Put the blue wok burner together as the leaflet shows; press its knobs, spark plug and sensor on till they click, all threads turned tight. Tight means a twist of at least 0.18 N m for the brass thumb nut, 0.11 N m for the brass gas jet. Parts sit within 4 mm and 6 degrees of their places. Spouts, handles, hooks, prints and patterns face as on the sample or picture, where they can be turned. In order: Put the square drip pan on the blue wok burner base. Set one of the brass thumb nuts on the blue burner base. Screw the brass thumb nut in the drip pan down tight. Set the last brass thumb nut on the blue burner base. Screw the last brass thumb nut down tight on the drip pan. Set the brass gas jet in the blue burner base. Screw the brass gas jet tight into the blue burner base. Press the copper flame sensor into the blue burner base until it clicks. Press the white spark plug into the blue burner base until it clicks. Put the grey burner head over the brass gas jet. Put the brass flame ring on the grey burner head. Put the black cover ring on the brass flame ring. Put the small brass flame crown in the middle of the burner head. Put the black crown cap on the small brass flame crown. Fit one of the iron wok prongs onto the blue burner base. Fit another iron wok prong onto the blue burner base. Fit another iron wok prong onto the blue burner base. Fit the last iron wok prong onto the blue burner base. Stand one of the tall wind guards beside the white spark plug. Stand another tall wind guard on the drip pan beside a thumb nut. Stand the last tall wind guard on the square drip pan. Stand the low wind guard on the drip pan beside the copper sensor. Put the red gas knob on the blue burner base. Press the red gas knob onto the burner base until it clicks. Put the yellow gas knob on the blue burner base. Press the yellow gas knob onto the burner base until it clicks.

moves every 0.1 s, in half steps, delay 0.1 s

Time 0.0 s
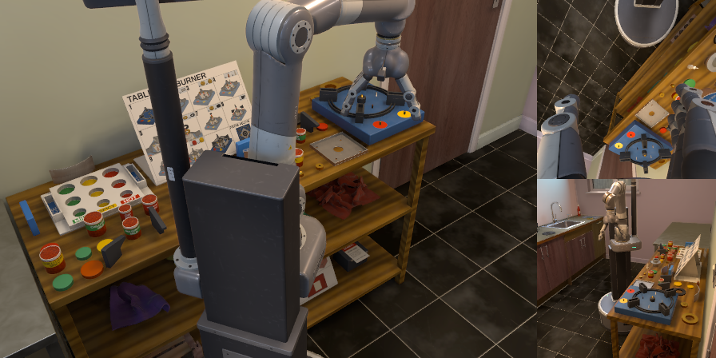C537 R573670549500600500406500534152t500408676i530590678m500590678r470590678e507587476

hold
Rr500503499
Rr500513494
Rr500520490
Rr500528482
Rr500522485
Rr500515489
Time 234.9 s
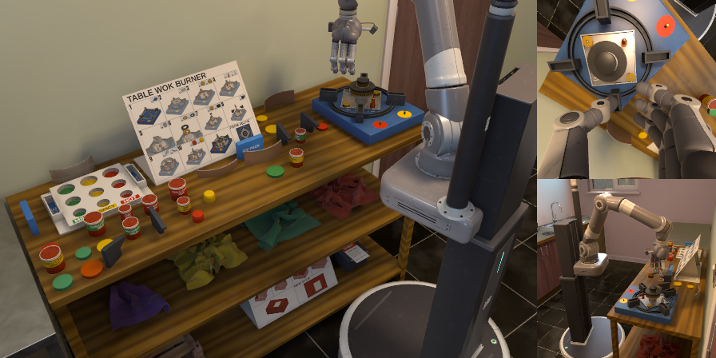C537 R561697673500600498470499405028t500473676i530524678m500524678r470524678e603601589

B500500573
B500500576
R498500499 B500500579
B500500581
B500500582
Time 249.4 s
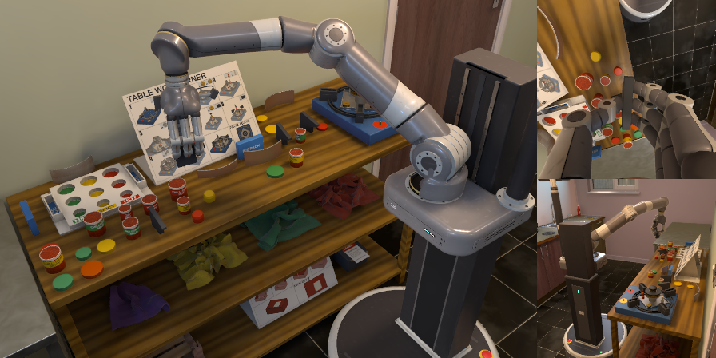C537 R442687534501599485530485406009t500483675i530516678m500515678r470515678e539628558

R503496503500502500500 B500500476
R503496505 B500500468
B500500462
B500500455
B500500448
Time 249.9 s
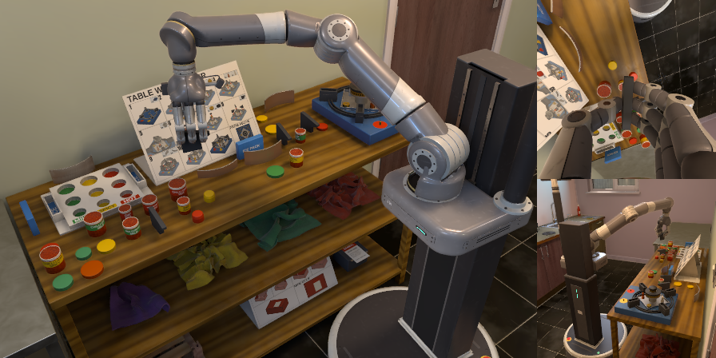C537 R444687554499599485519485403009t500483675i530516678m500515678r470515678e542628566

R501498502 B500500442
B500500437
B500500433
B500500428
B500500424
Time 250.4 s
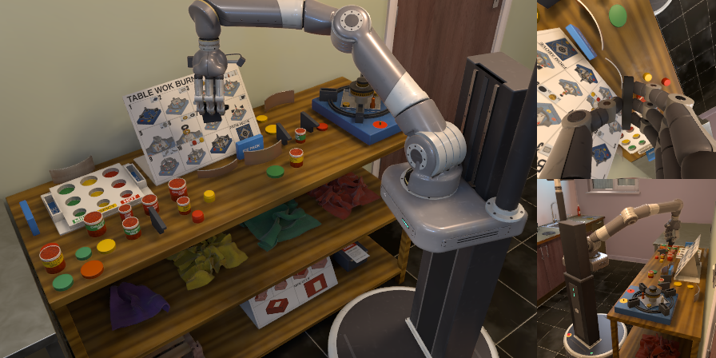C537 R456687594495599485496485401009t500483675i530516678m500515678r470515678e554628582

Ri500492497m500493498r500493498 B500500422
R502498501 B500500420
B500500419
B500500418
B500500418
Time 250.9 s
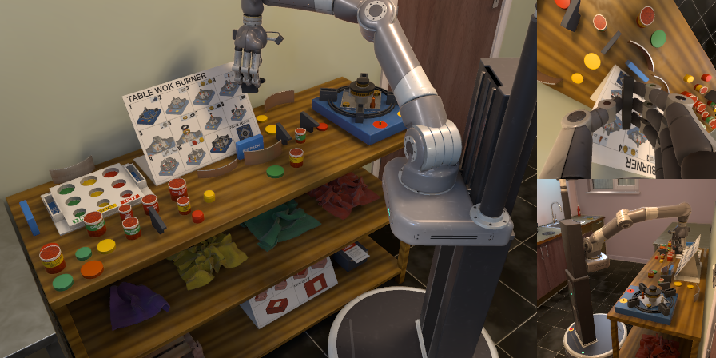C537 R485687639491599487466485407009t500483675i530515678m500515678r470515678e575628598

B500500419
B500500421
B500500424
B500500427
B500500432
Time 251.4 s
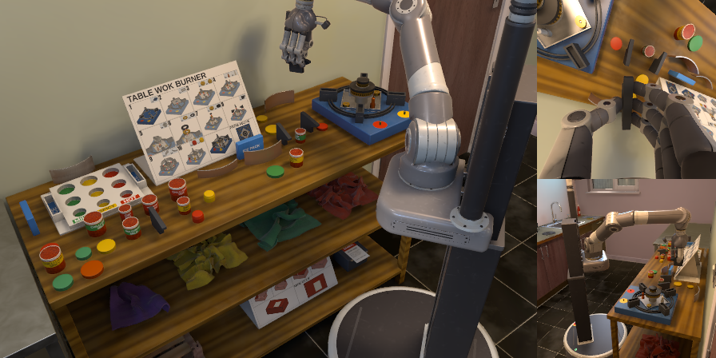C537 R522687671488599490442485420009t500483675i530515678m500515678r470515678e599629607

B500500436
B500500442
R498496499 B500500447
B500500454
R499498498 B500500461
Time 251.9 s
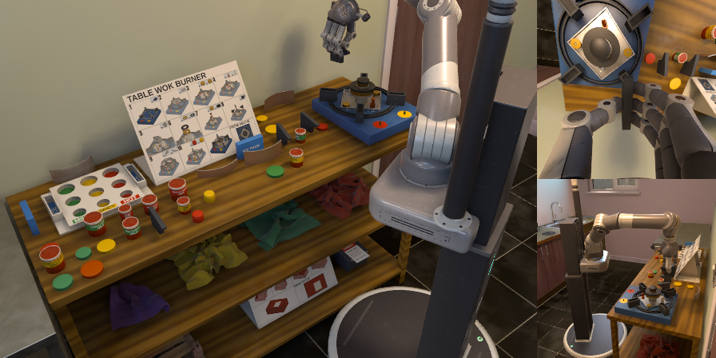C537 R563687690486599494424485437009t500483675i530515678m500515678r470515678e620629609

B500500468
B500500475
R498498499 B500500483
R496498499 B500500492
B504500498
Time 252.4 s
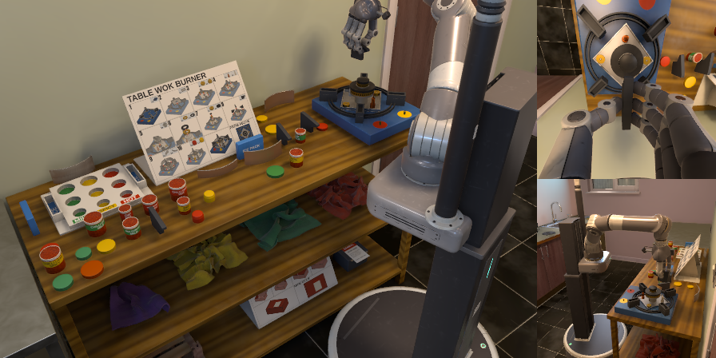C537 R579687695485599495418485445009t500483675i530515678m500515678r470515678e630628608

B515500500
B525500501
B527500501
B517500501
hold
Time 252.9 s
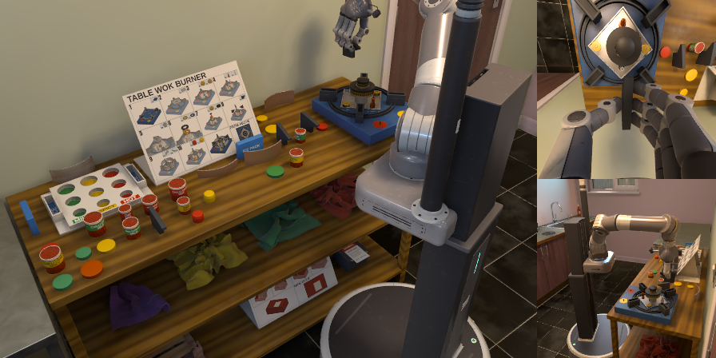C537 R571688701486599495418485445009t500483675i530515678m500515678r470515678e623628614

hold
R502496499
hold
hold
hold
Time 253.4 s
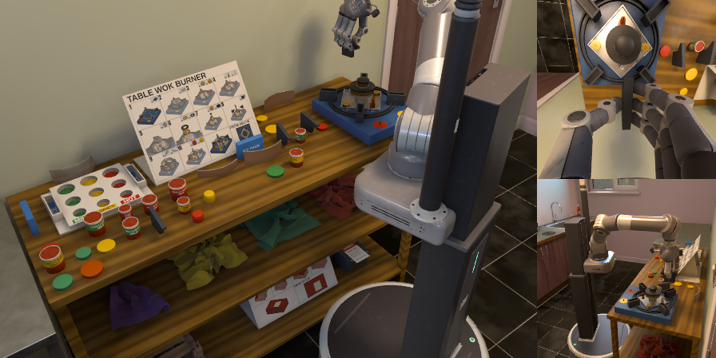C537 R571687701485599495418485445009t500483675i530515678m500515678r470515678e622628615

hold
hold
R508506502501510498500
R517518507503522497500
R527532515506536495500
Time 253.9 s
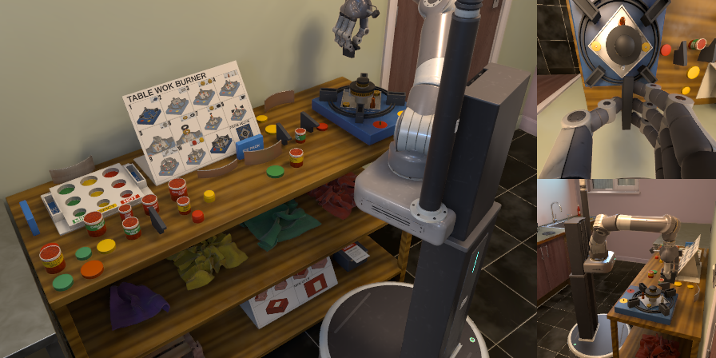C537 R572689702486599496415486450009t500483675i530515678m500515678r470515678e622628615

R536542519508548494500
R542550521508556494500
R542552521510558495500e532506491
R540554521511556497500
R536552519511550499500
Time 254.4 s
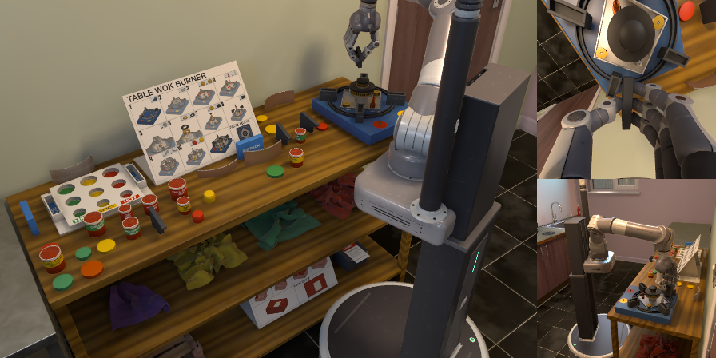C537 R583702707493599509400493494009t500483675i530515678m500515678r470515678e630629612

R524544511508536500500
R513532506504520501500
R504516501
hold
hold
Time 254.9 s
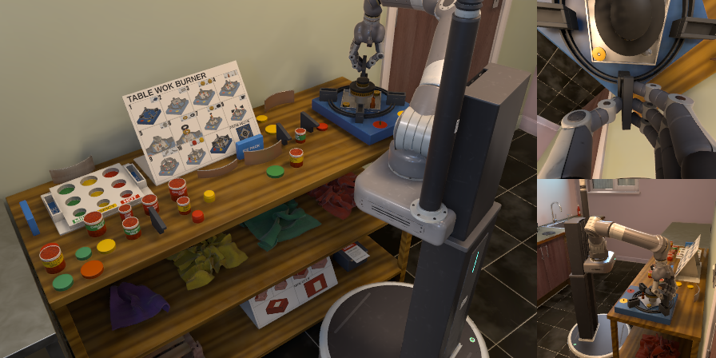C537 R588712710495599515402493517009t500483675i530515678m500515678r470515678e634631612

hold
R500498500
hold
R502500499502500501500
R503502497504500501500
R505506497504500501500
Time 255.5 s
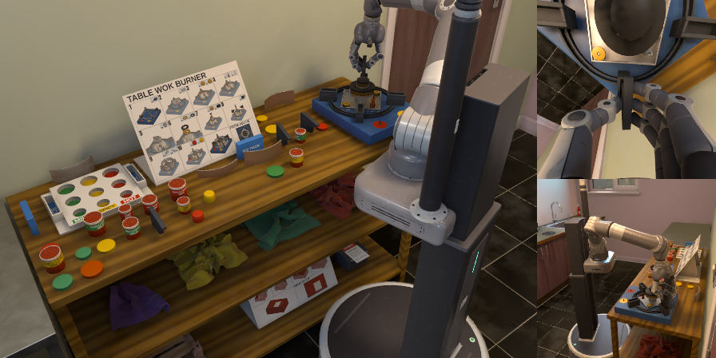C537 R588712710495599516402493517009t500483675i530515678m500515678r470515678e634630611

R504508499504500501500
R501508498
R501508498
R501508498
R501508498
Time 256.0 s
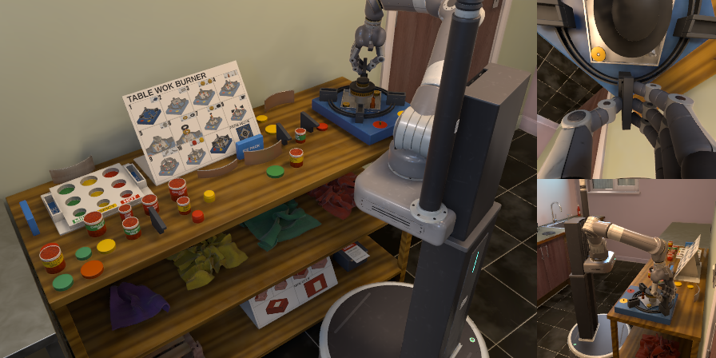C537 R588715710495598518402492517009t500483675i530515678m500515678r470515678e636631610

R500506500
R500508500
R500508500
R500508500
R500506500
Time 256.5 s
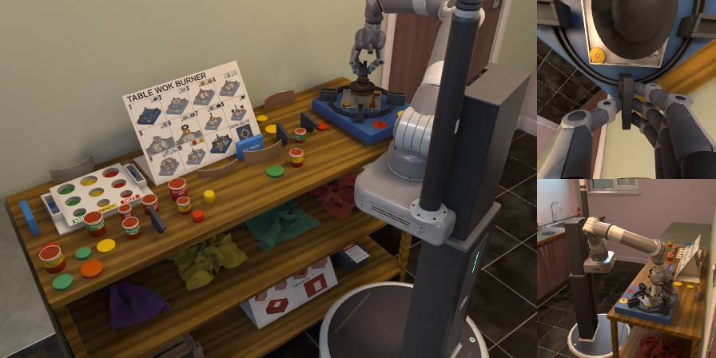C537 R588717710495598517402492517009t500483675i530515678m500515678r470515678e636631611

hold
hold
Rt500510496i500495498m500495498r500494497
Rt500503499i500498499m500498499r500498499
Rt500499500i500501500m500501500r500501500
Rt500498500i500502500m500502500r500502500
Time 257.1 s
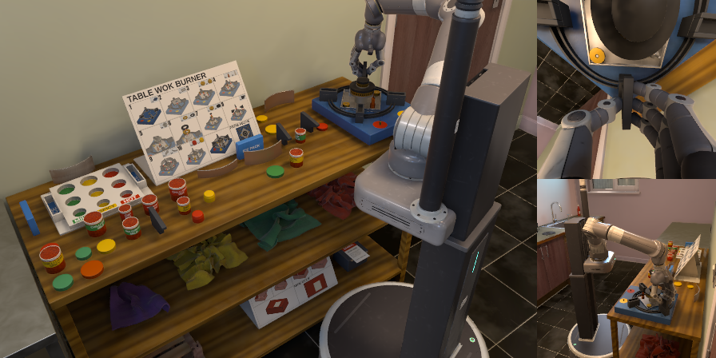C537 R588718710495598517402492517010t500483676i530516678m500516678r470516678e637632611

Rt500497500i500503500m500503500r500503500
R500496500t500496500i500504500m500504500r500504500
R501484498t500494500i500505500m500505500r500506500e505498497
R499472498r500504500
R500466500m500503500
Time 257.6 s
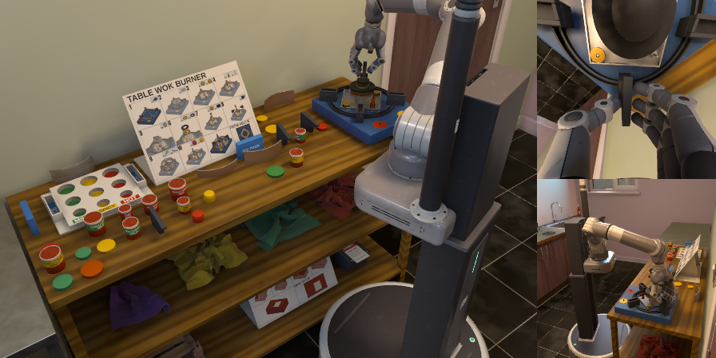C537 R588715709494598518402491517020t500477676i530521678m500521678r470521678e637632611

R500468500
R500480500
Ri500501500
hold
hold
hold
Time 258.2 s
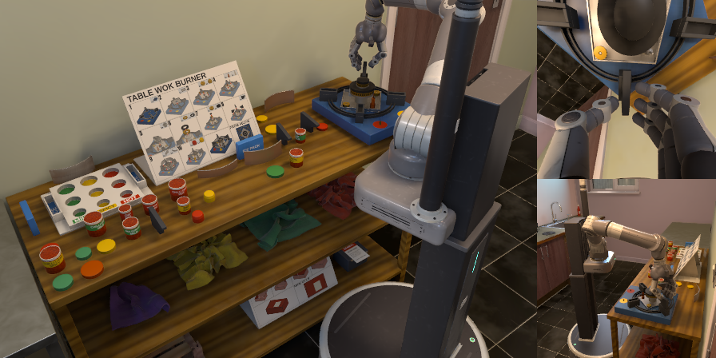C537 R588710710495598518402492517025t500475676i530523678m500523678r470523678e636629610

Re489488496
Re473474492
Re466468489
Re466470489
Re465472491
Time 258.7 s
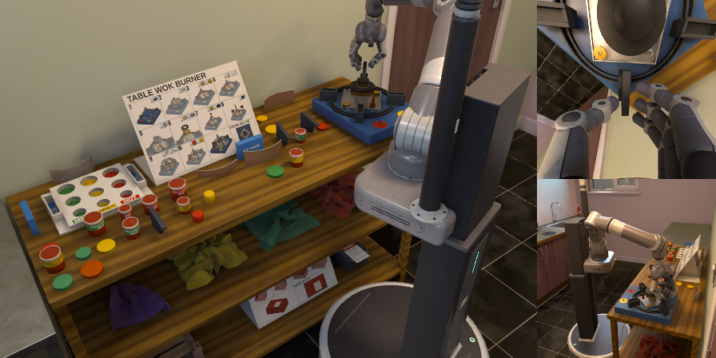C537 R588710709495598518402492517025t500475676i530523678m500523678r470523678e631625608

Re465474491
Re463476491
Re462478493
Re464480493
Re464482493
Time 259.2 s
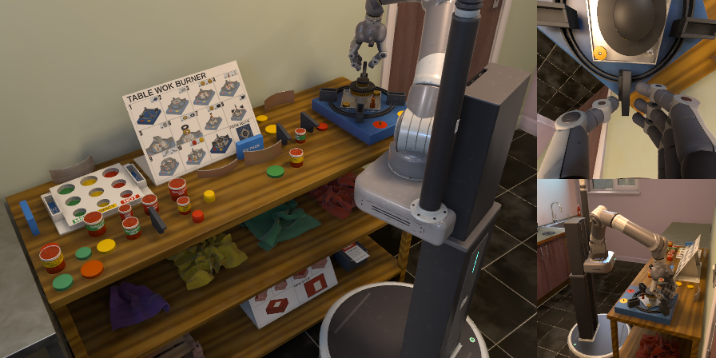C537 R588710710495598518402492517025t500475676i530523678m500523678r470523678e621618606

Re462486495
Re462486495
Re464488495
Re464490495
hold
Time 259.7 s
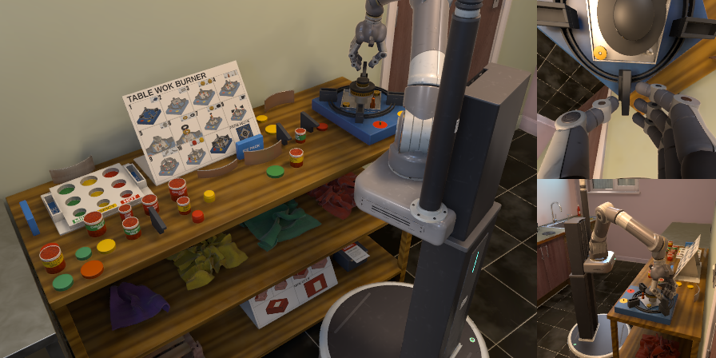C537 R588710709494598518402491517025t500475676i530523678m500523678r470523678e611614605

hold
hold
R497478497t500498500i500501500m500501500r500502500
R490458491500496500500
R470456470499486498500
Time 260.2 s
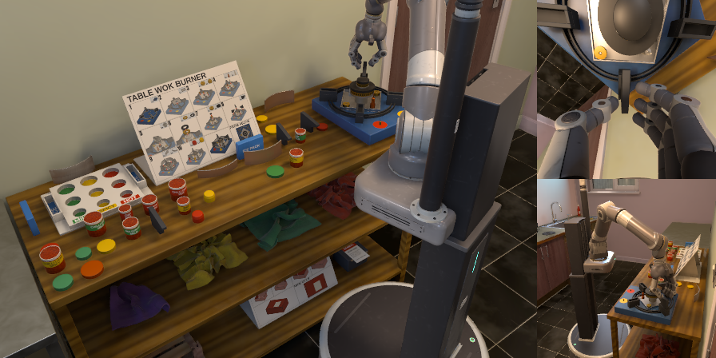C537 R588707709494598518402491517026t500474676i530523678m500523678r470523678e609613604

R449470449495476496500m500501500
R432494435493470496500
R426516427494466494500
R426528427494466494500
R426528427493466496500
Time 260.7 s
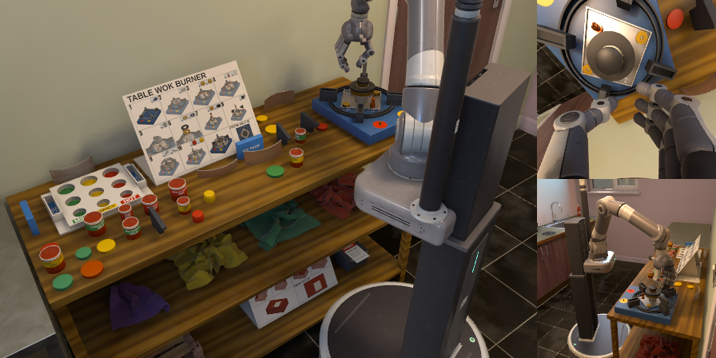C537 R572705693495599512400496491028t500473676i530524678m500524678r470524678e604606596

R428528428492466498500
R426530427492466498500
R426530427492466498500
R426530427492466498500
R428530428492466500500
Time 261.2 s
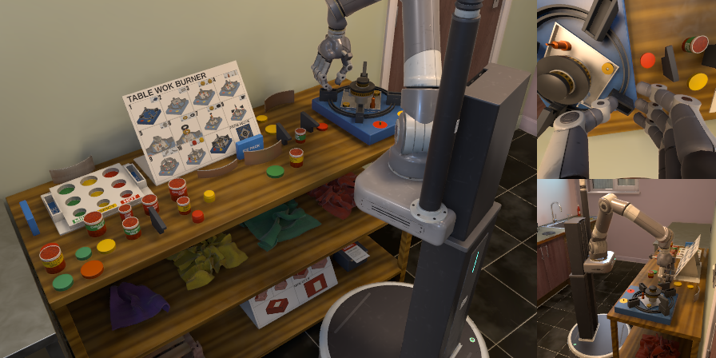C537 R551713674495600504409497460028t500473676i530524678m500524678r470525678e599603592

R429530430492466500500
R434532434494468500500
R441532440494472500500
R458532458496480501500
R476530476498490501500
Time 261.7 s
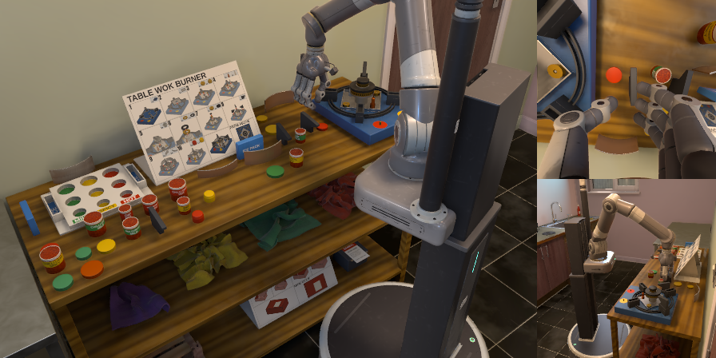C537 R533722656496600497424495435028t500473676i530524678m500525678r470525678e593604593

R490518491498496501500
hold
hold
hold
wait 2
R499500502
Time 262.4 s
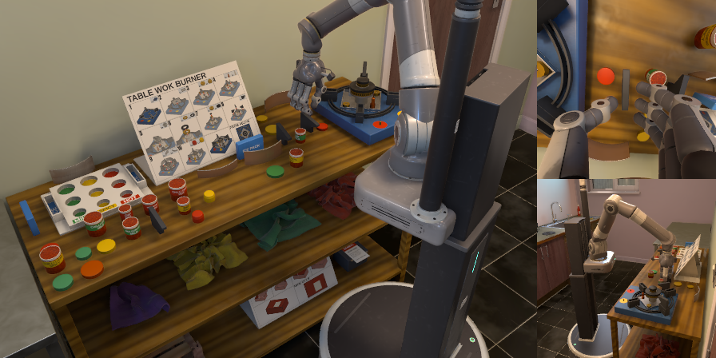C537 R531725654495600495426493433028t500473676i530524678m500525678r470525678e592605595

hold
hold
hold
R501516498502500501500
R501534498
R501546498
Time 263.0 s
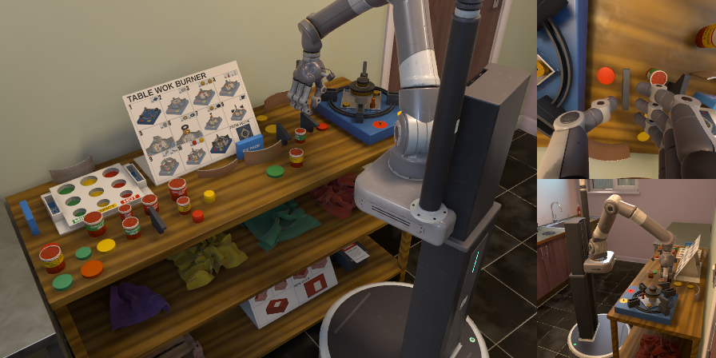C537 R531726654495600496426494433028t500473676i530524678m500525678r470525678e592606596

R501550498500498500500
R500544500
R500532500
R500516500
hold
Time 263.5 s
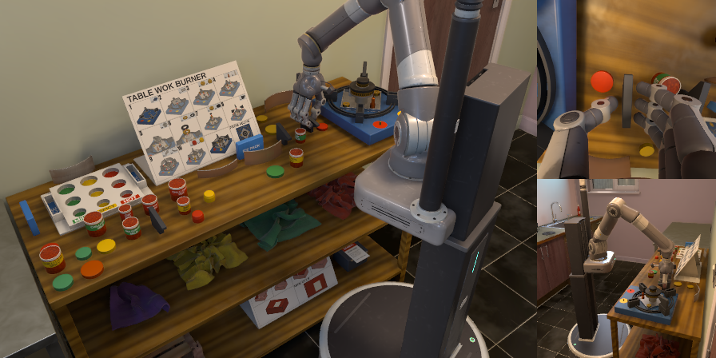C537 R531737654495600496427494432028t500473676i530524678m500525678r470525678e590610601

hold
Rt500504500i500496500m500495500r500495500
Rt500512500i500489500m500489500r500488500
Rt500504499i500499500m500498499r500498499
Rt500502500i500498500m500497500r500497500
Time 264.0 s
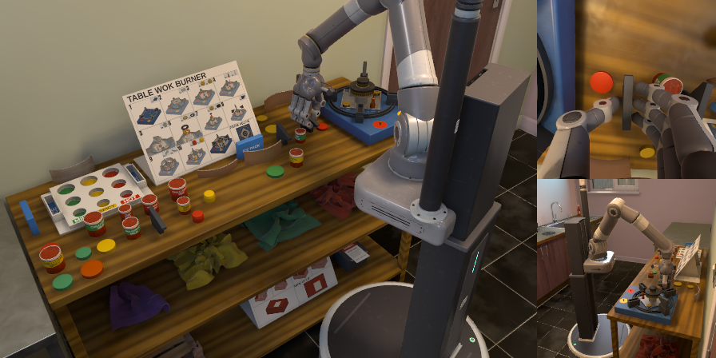C537 R531738654495600496427494432017t500478676i530519678m500519678r470518679e590610601

Rt500505500i500495500m500495500r500496500
Rt500504500i500495500m500496500r500495500
Rt500504500i500495500m500495500r500495500
Rt500502499i500499499m500498499r500498499
Rt500507497i500496498m500495498r500496498
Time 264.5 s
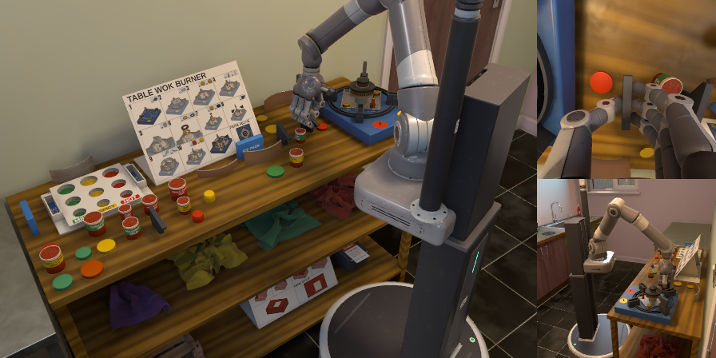C537 R531738654495600496427494432011t500481676i530516678m500516679r470515679e590610601

Rt500513494i500494497m500493497r500494497
Rt500514494i500493497m500493497r500493497
Ri500493498
hold
hold
R503482503500498500500
